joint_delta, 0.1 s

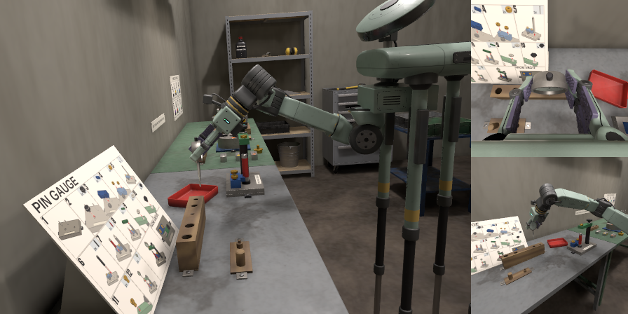R joints 8 113 -77 93 -112 94 79, 764 356 229, 71 7 -70, 9 -100 0, 55. Torso joints 605. Base. Camera 585 1281 446, 8 -97 -25, -100 -7 -7

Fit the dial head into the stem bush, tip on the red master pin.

R585510552576535518498490 B500500500
